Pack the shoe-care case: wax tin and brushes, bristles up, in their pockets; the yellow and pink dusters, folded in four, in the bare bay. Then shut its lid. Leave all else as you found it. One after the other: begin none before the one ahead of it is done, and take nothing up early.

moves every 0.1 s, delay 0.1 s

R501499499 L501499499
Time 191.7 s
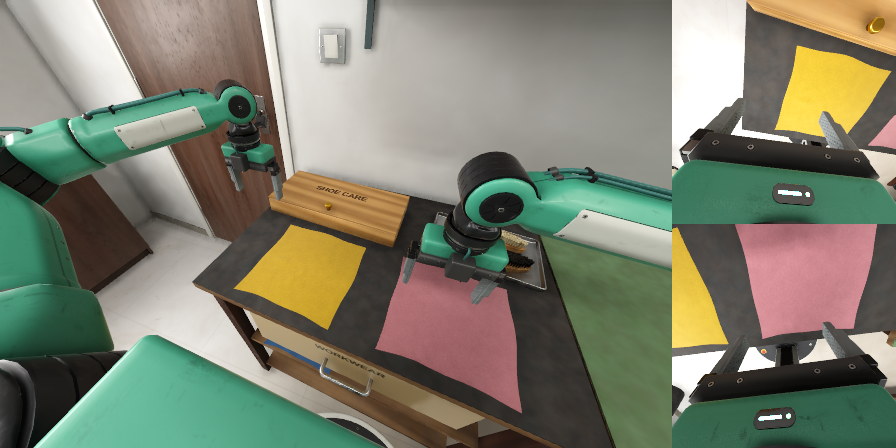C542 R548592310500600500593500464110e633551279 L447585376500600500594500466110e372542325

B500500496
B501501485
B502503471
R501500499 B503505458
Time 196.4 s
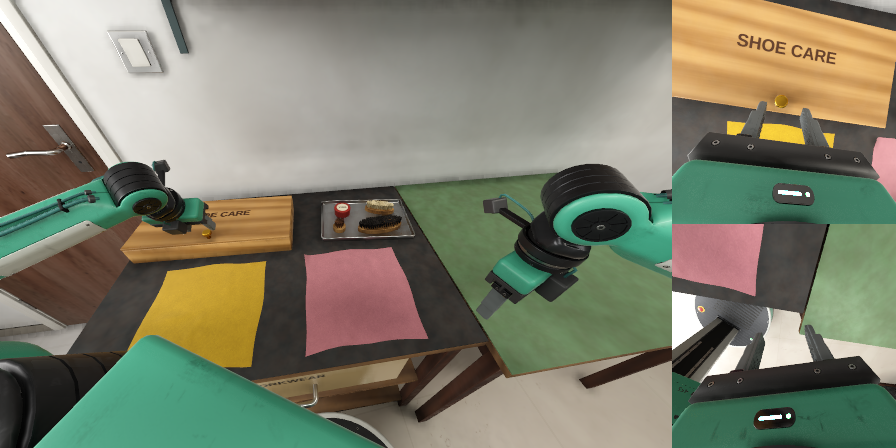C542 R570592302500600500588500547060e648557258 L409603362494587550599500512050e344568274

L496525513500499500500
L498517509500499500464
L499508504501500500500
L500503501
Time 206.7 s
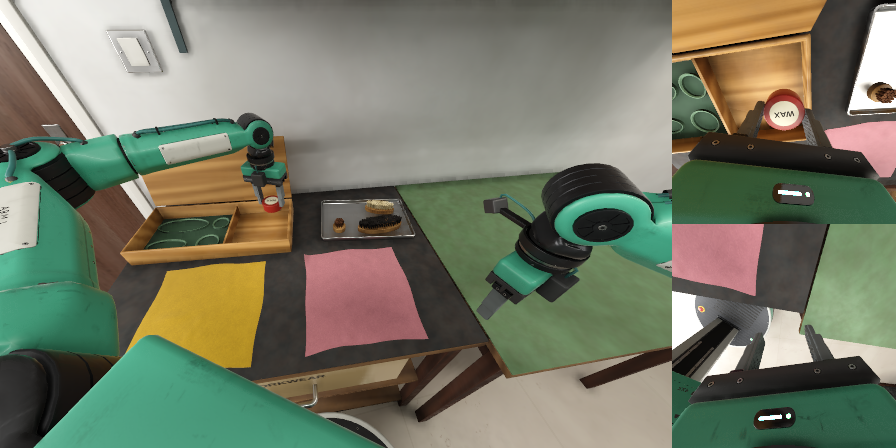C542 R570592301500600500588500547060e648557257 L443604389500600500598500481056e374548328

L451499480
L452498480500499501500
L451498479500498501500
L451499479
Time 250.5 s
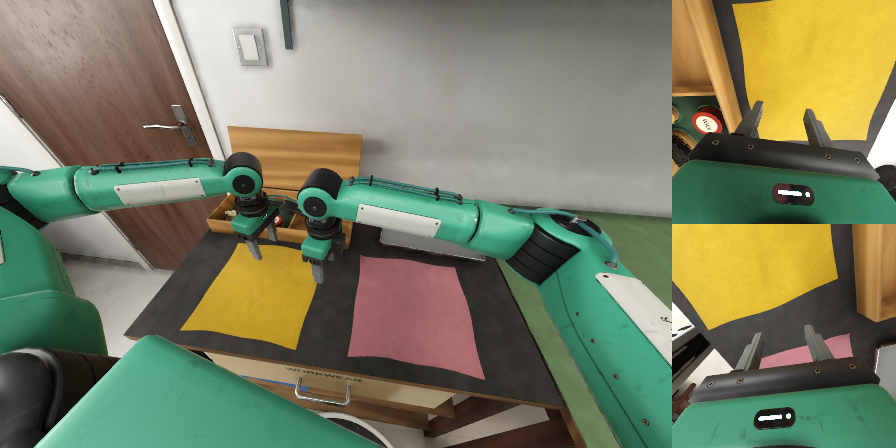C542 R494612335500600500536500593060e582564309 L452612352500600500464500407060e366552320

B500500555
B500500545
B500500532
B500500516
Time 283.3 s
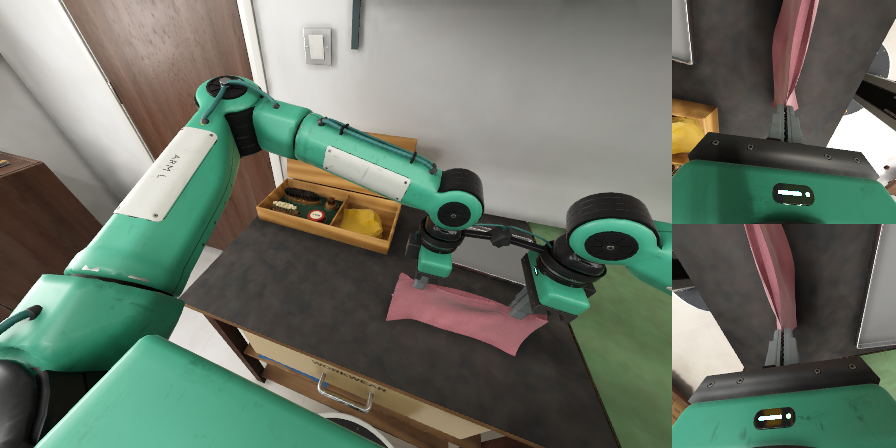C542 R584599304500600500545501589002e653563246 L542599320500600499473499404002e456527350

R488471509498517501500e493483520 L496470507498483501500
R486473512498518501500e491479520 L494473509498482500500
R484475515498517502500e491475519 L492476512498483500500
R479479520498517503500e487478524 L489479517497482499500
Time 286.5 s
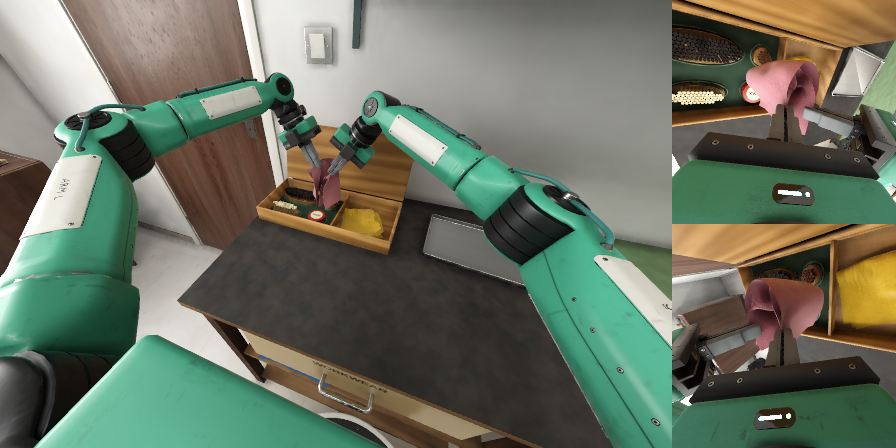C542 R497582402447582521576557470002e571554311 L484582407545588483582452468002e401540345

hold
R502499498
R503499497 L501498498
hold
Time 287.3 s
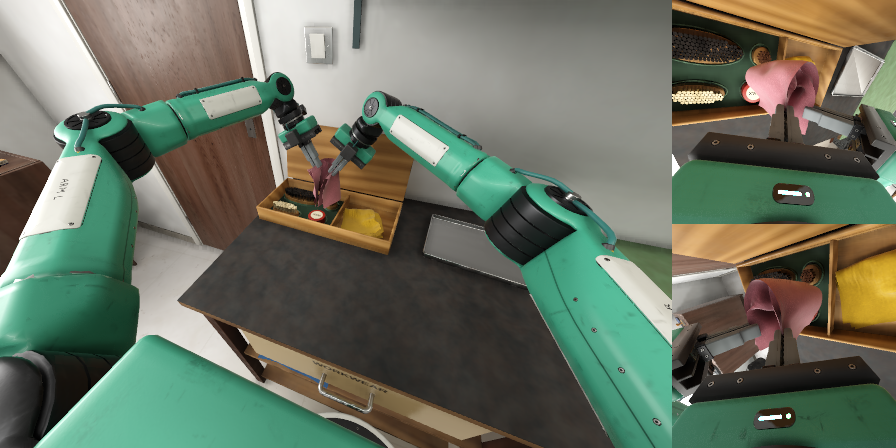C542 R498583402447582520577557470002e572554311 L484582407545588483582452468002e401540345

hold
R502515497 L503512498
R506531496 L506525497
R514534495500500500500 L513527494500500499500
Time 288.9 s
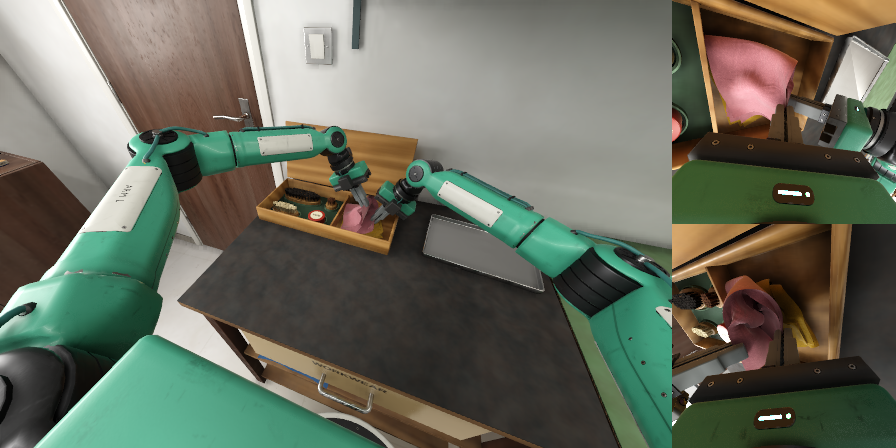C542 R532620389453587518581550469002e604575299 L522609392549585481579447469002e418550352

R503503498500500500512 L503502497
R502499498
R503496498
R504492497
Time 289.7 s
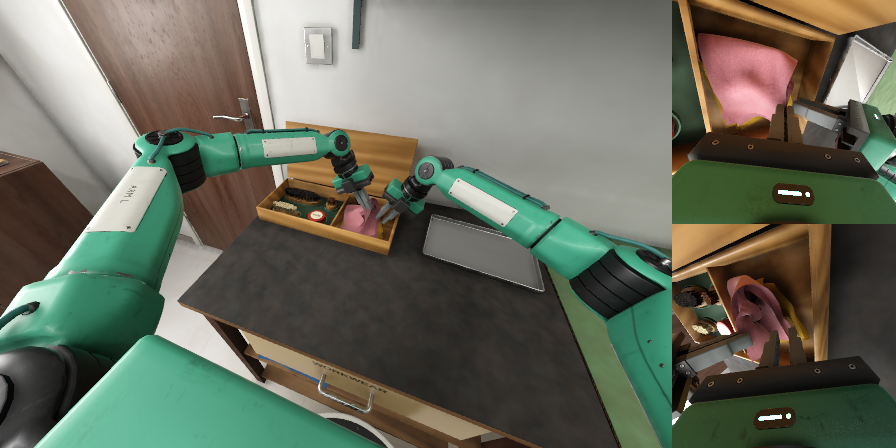C542 R539612385454587518581550469014e611571296 L523610392547586482581450469002e420549352

R529470476 L504501497504500510500e518488502
R530474474 L504502498505500512500e523483502
R530476472500500499500 L504503498505500513500
R529479471499500498500 L504503497505500514500
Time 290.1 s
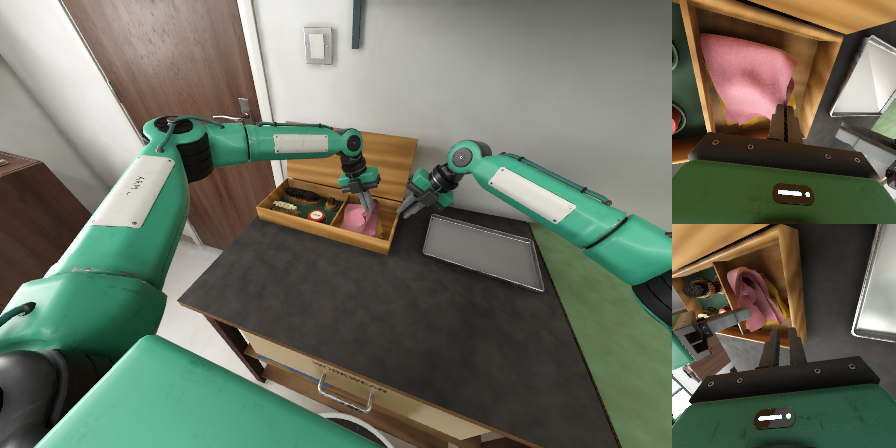C542 R551600374454587519581550469014e625566287 L525611392532594488588466466002e428543353

R527483473498499496500 L504504496506500515500
R525487474497499494500 L504505497506500515500
R524489474497500493500e515487485 L504505498506499516500
R524491474497500493500e514487485 L504505498507500516500
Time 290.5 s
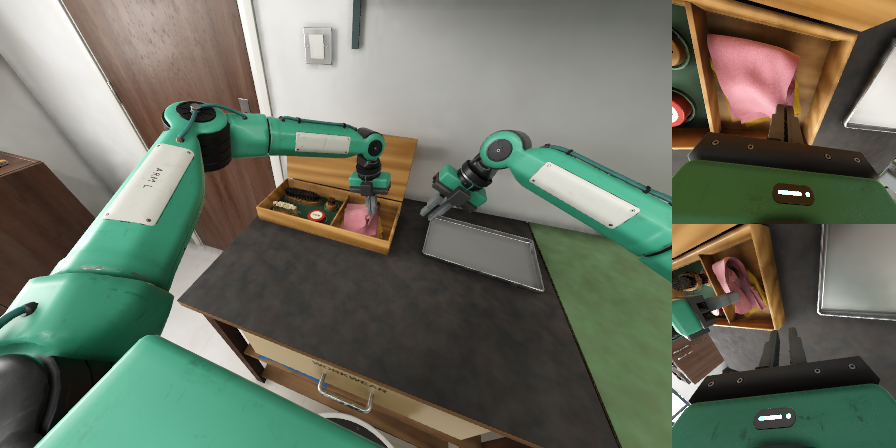C542 R562594363461591516585542467014e633561278 L527614391509599496593490464002e440537353

R524491474497500492500e513489485 L505504497507500516500
R522493474497500492500e511489486 L504505497506500516500
R520493475497500492500 L504505497506500515500
R518494476496500492500 L504505497507500515500e539498494
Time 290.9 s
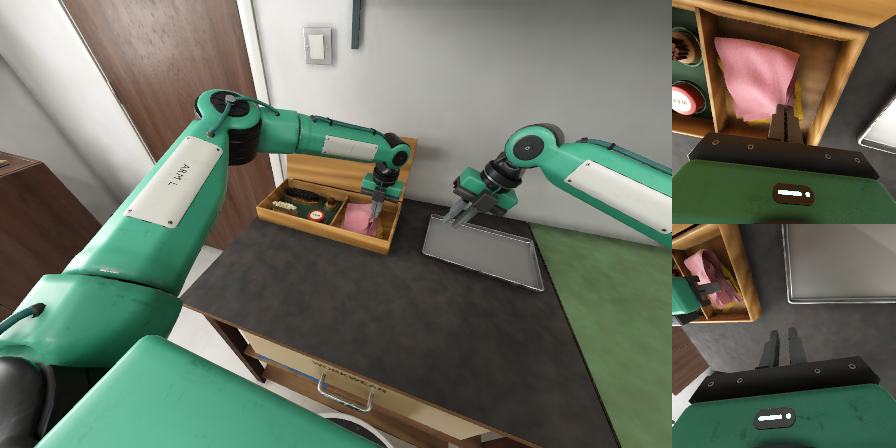C542 R572591352472595512589531466014e639555271 L529616390486599505592515464002e455534352

R515495478496500492500 L504504497507500516500e541497492
R512498478497499492500 L504506497506500516500
R510499479497499492500 L504507497506500515500
R506499484497500494500 L503504498505500512500
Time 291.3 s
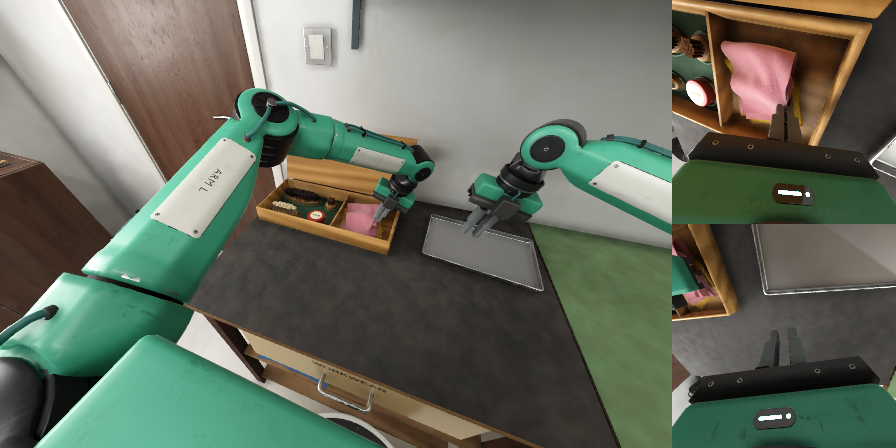C542 R578590343483598507592518465014e642552267 L531619389463592514586540467002e471534348

R503499490498500496500 L502502498503500508512e518511496
R501498495499500497500
L499500499501500501500
hold
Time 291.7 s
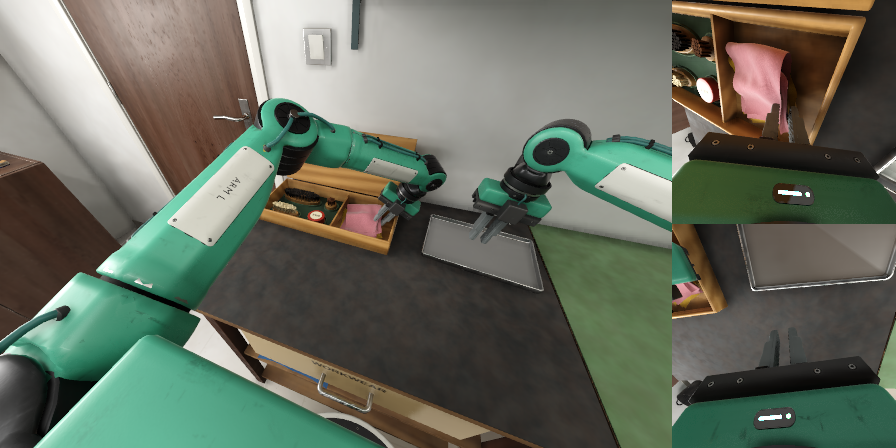C542 R579590340487599505592514464014e642551266 L532620389456588517582547468014e476537347

L499499499
hold
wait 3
R497500500 L497500500
hold
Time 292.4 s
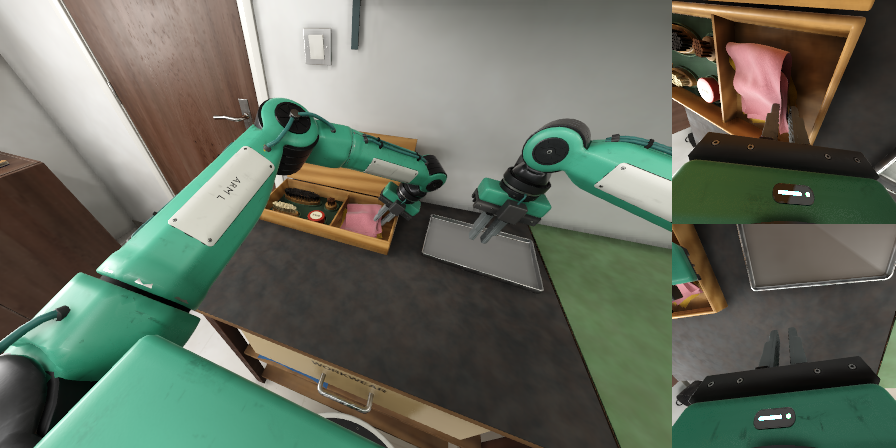C542 R579590340487599505592514464014e642551267 L531620389456588517582547468014e475537347

hold
hold
R505497489500500500540 L501486501498500494500
R511495479500500500540 L503474503495500488500
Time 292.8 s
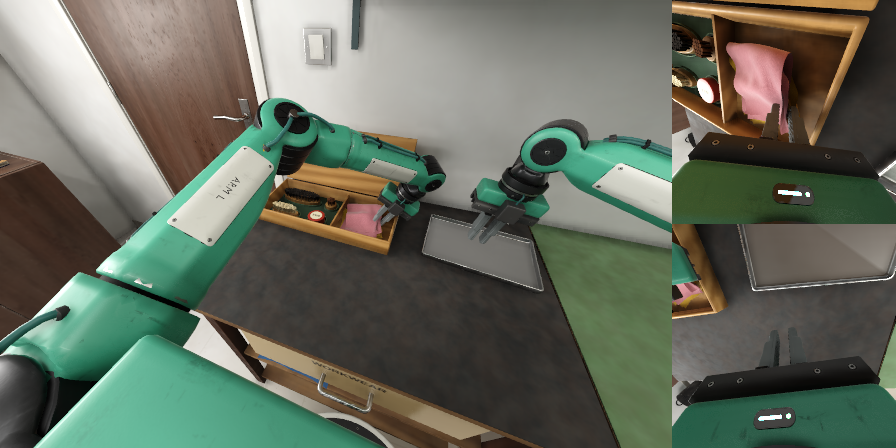C542 R579590338487599505592514464018e643551265 L531619389459590516584544468014e474535347

R512495477501500500540 L499474509494500485500
R509496482500500500520 L494483515494500485516
R508497485 L490492521494500485500
R508497484 L489500523494500485500
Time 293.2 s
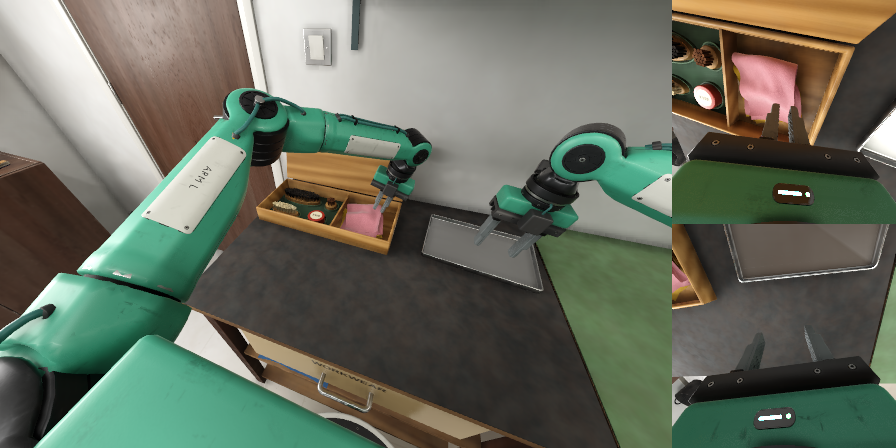C542 R584589330487599505592514464060e648551257 L530611396480598508591522465014e460534351

R509496482 L489508521495500486500e477515507
R509496482 L490516517496500488500e483517506
R509497483 L493524510497500492500
R508497485 L496528504498500495500
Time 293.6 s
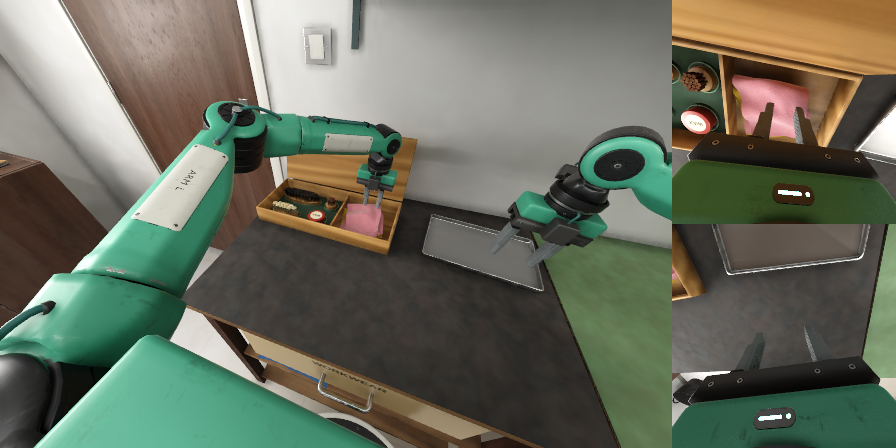C542 R589588323487599505592514464060e651551249 L526617403497600501593503464030e452541354

R506498489 L498523501
R503498492 L498515500500500499500
L499507499500500499500
hold
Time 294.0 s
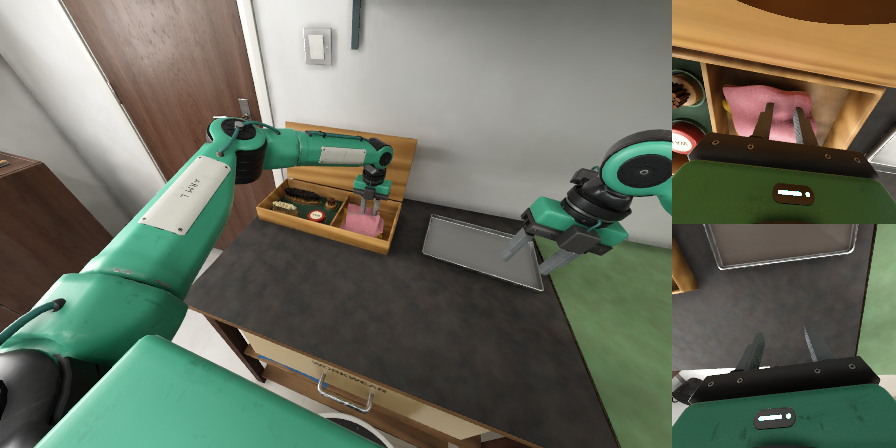C542 R591587320487599505592514464060e653552246 L526625404500600500593500464030e451546355

L499500499
hold
L499497499
L498479498
L497460498501500500516e497479497
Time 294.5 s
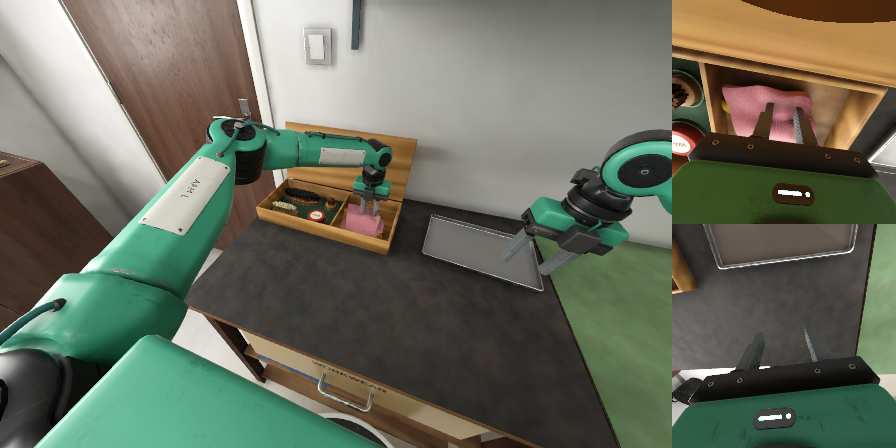C542 R591587320487599505592514464060e653552246 L526624403500600500593500464030e450544354

L492451502503500499500e491474496
L486452507504500498500e486476496
L480455513506500497500
L478457516507500497500
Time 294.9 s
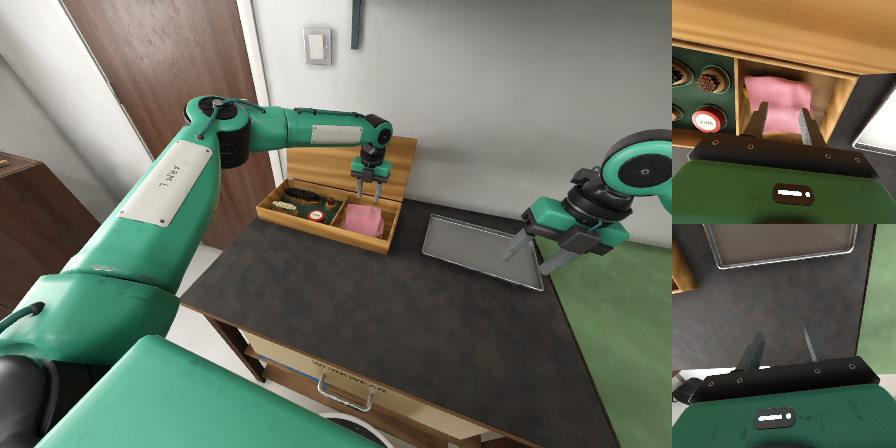C542 R590587320487599505592514464060e653552246 L522604406502600505593500464046e442533352

L478459517508500497500
L478458517508500497500e482483494
L477457518508500497500e483482493
L478457517508500497500e484484493
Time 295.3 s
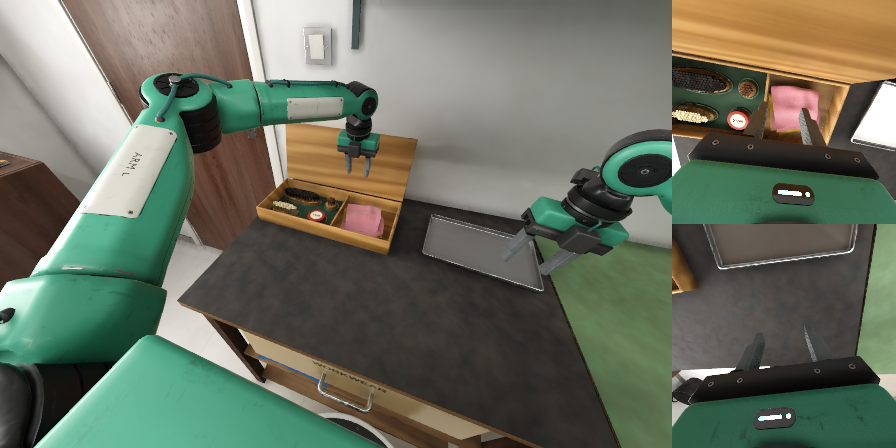C542 R591587320487599505592514464060e653551246 L512585413507598517593500464046e433524349

L477458517508500497500
L479459518508500497500
L484461525508500497500
L492466533507500497500
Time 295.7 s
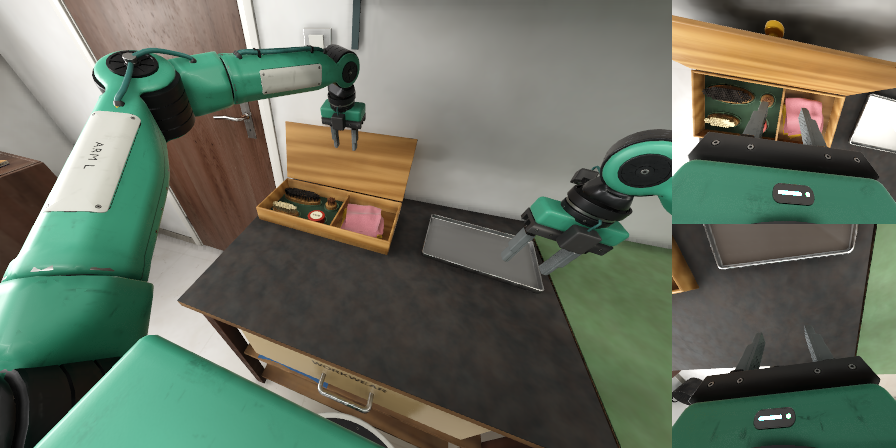C542 R591587320487599505592514464060e653552246 L503567422511595528593500464046e426520347

L504478539506500498500e531501504
L513488542505500499500e545507506
L514497533504500499500e542512508
L509504521e531513506
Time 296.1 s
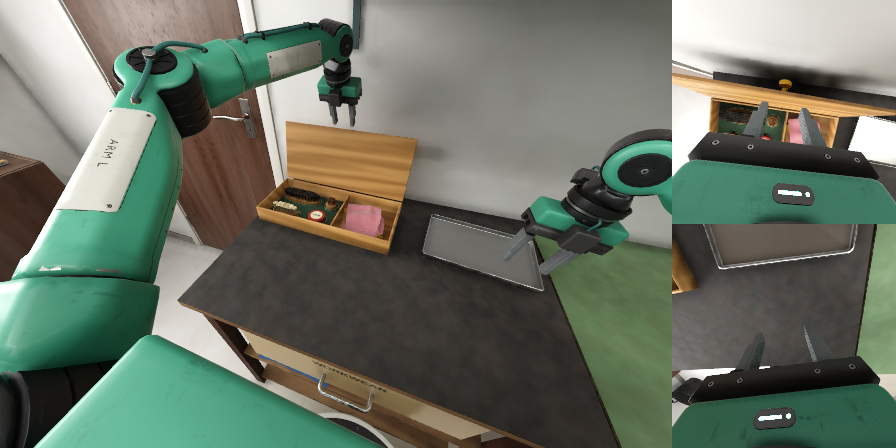C542 R591587320487599505592514464060e653552246 L505559439514593535593500464046e441522349

L503504511
L501501504
hold
L500500499
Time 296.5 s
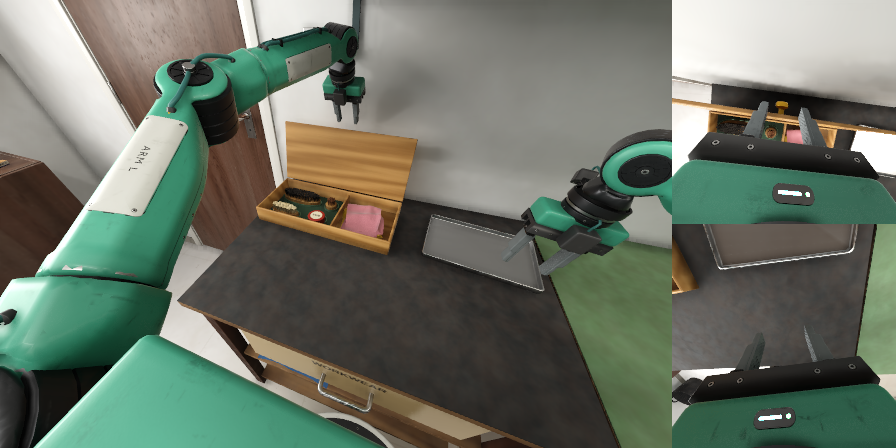C542 R591587320487599505592514464060e653552246 L507561444514592536593500464046e445524349

hold
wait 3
L499499498
hold
L500499498
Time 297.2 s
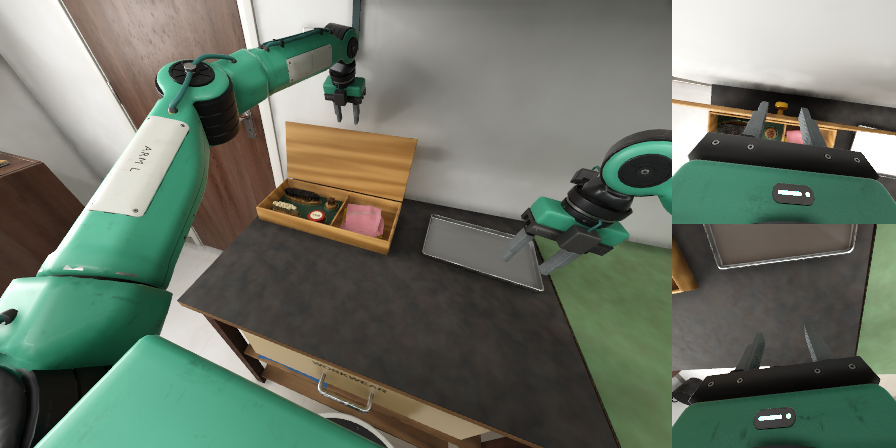C542 R591587320487599505592514464060e653552246 L507561444514592537593500464046e445524349

hold
hold
hold
L500511504
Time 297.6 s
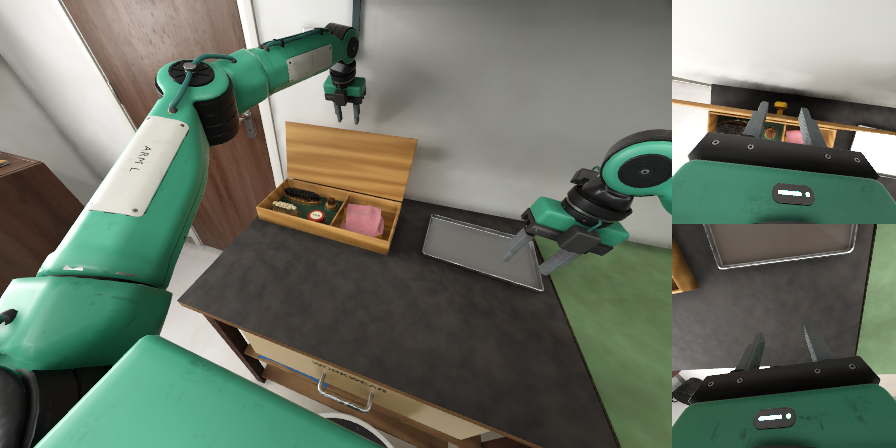C542 R591587320487599505592514464060e653552246 L508561444514592537593500464046e445524349

L501523509
L502527511
L502522507500499500500
L498513494499499500500
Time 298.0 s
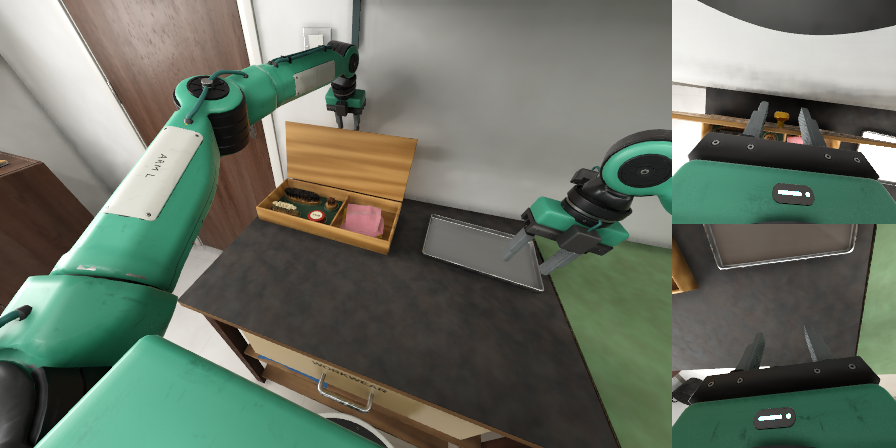C542 R591587320487599505592514464060e653552245 L509571448514592536593500464046e449530351

L493505483498500501500e486496500
L490499481497500501500
L492499483497500501468
L496499490498500501500
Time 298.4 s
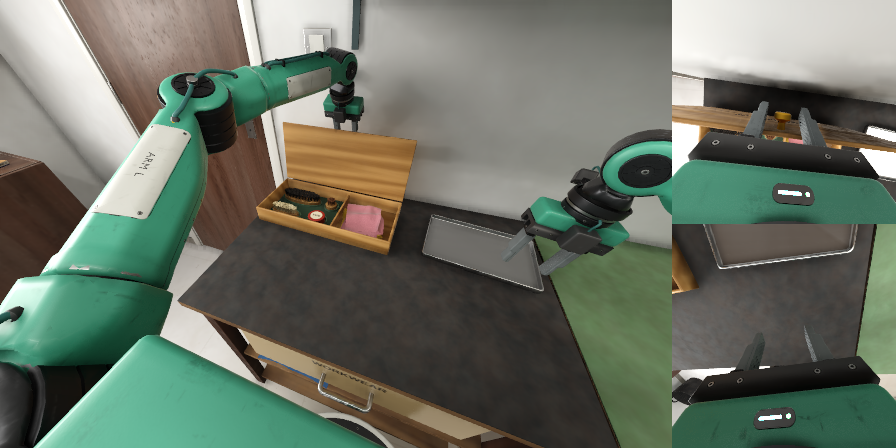C542 R591587320487599505592514464060e653552246 L506573441512594533593500465034e441528351

L498500495
R500499499
hold
hold
L498499493
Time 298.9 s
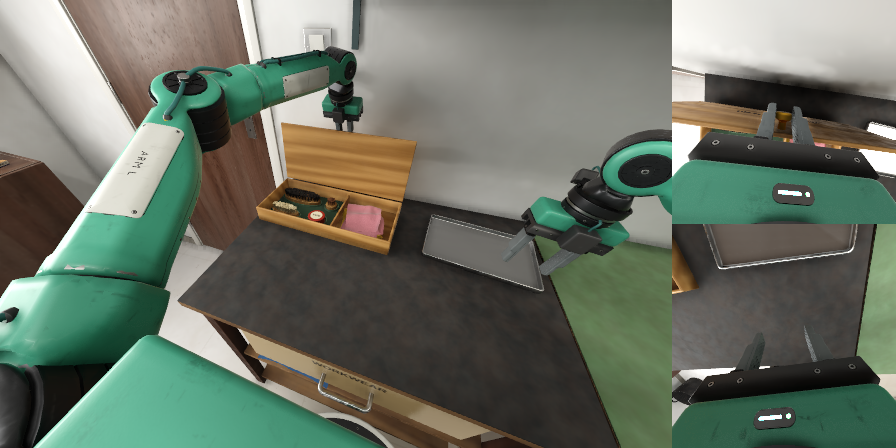C542 R591587320487599505592514464060e653552246 L506573440512594533593500465023e440527351

L495497487
L492497479501500499500
L490497473e471491494
L486499465501500499500e465489491
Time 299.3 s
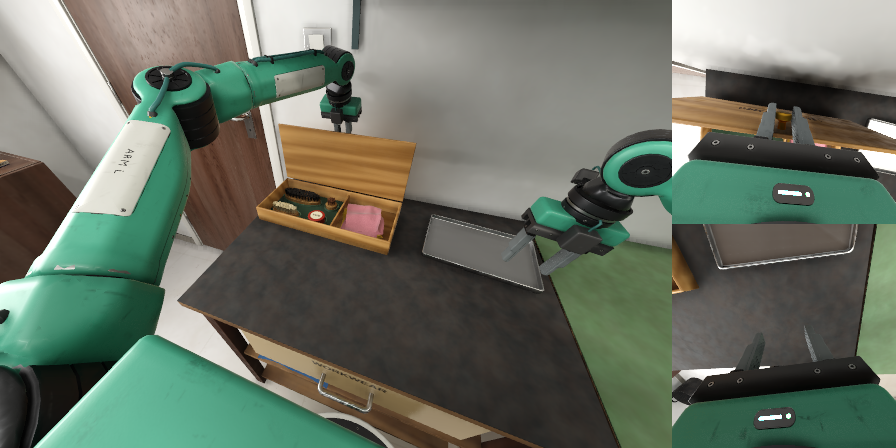C542 R591587319487599505592514464060e653552245 L503572434512593534594500465023e429524349

L484502459502500499500e459492489
L483506457503500499500e459496488
L484511459502500499500e464499489
L485515460502500499500e468502490
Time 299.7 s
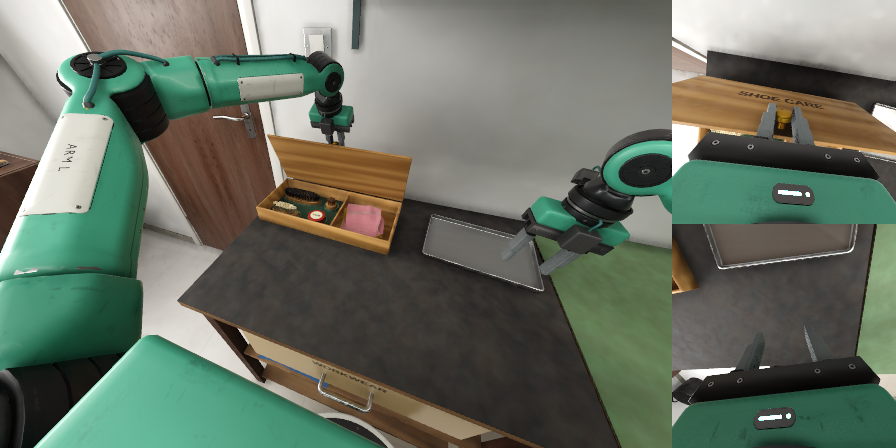C542 R591587319487599505592514464060e653551246 L497574417514591538594500465023e411521343

L485519461502501499500e470504490
L486523463502501499500e474509492
L487527466502500499500e478510493
L488531469502500499500e482511495
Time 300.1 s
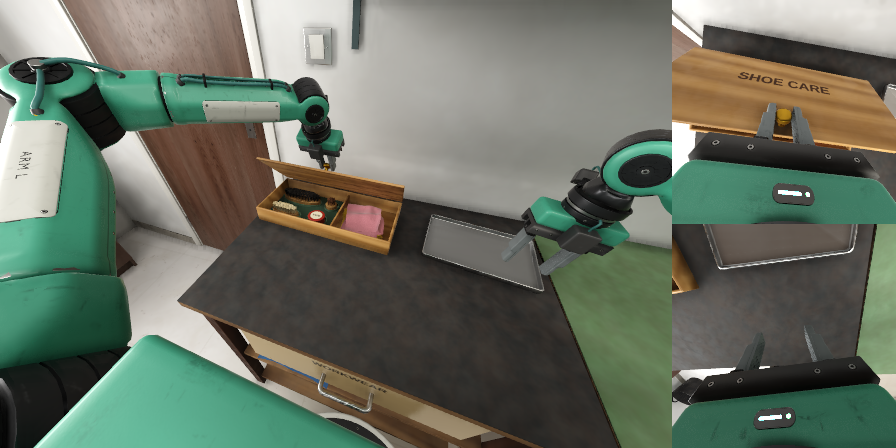C542 R591587319487599505592514464060e653552245 L491584401516590542594500465023e398524338

L489533473502500499500e485513497
L490536477502500499500e490516500
L492538481e493516502
L494533487501500500500e497513503
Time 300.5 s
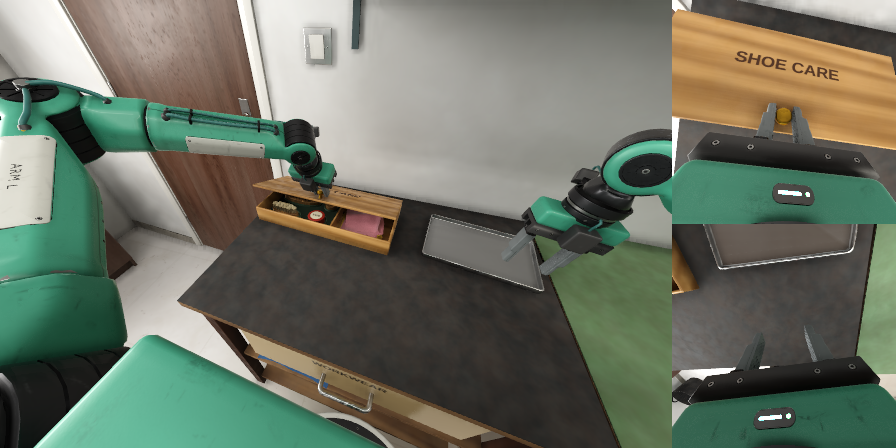C542 R591587320487599505592514464060e653552246 L487600391517587545594500465023e392530338

L496526492501500500500e501511504
L498519495501500500500
L499511498500500500527
L499505499
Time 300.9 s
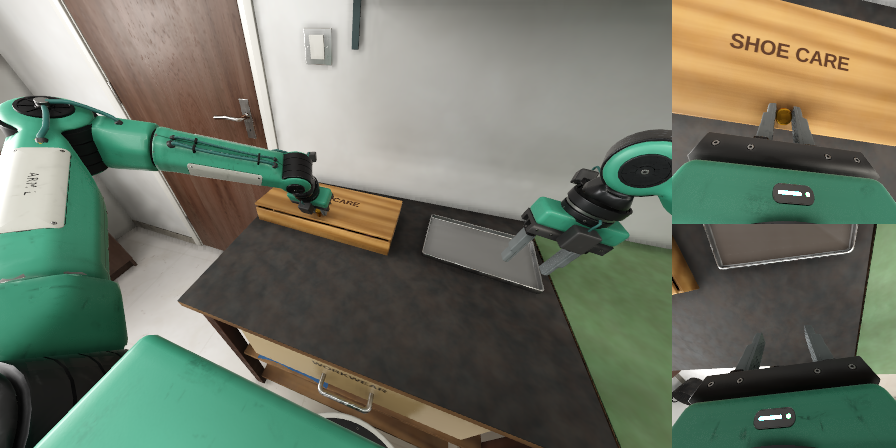C542 R591587320487599505592514464060e653552246 L486611388518586547594500465023e392534339

hold
hold
hold
hold
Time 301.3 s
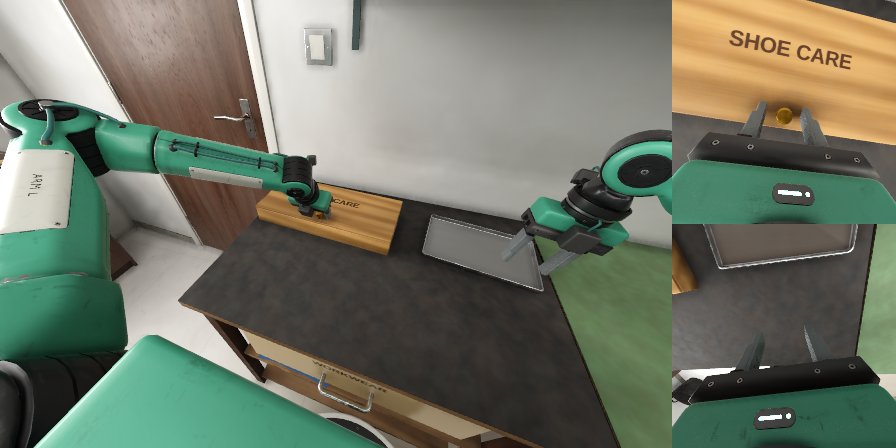C542 R591587320487599505592514464060e653552246 L486612388518587547594500465050e392534339

hold
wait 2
L500499500
hold
L500499500
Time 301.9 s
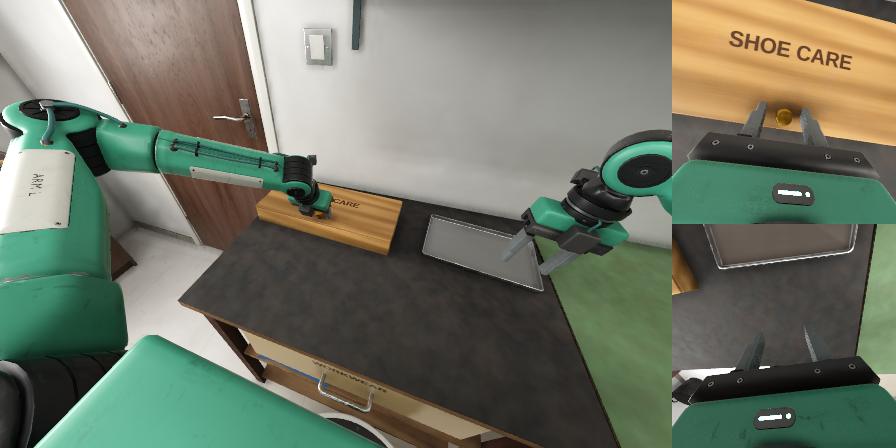C542 R591587320487599505592514464060e653552246 L486612389518587546594500465050e392534339

hold
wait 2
L496479490
L492460480
L490454472497500502500e485481484
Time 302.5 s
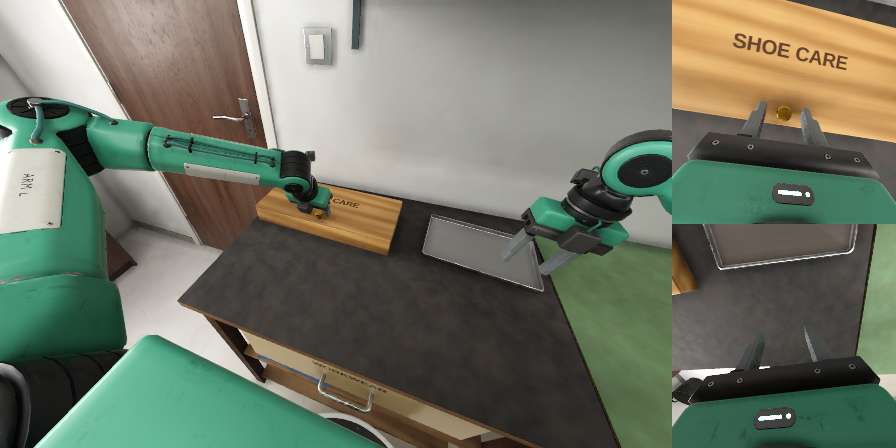C542 R591587320487599505592514464060e653552246 L484604385518587547594500465050e388532336

L488456469492500504500e490479485
L488458468489500504500e492482486
L488462468488501504500e493485488
L491472475491501504500
